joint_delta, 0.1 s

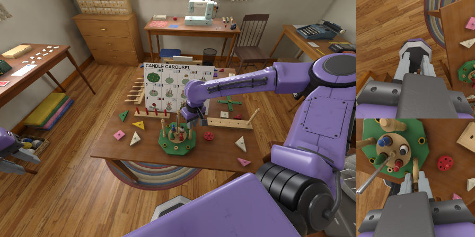R joints 132 54 42 123 -53 -81 72, 423 -227 914, 0 0 -100, 12 -99 0, 16. L joints 131 78 69 120 61 128 -154, 402 329 1050, 0 0 -100, 50 -87 0, 27. Torso joints 715. Base. Camera 119 -29 1424, 56 -24 -79, -39 -92 0

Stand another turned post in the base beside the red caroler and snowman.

R500500500500500500500514 B500500500
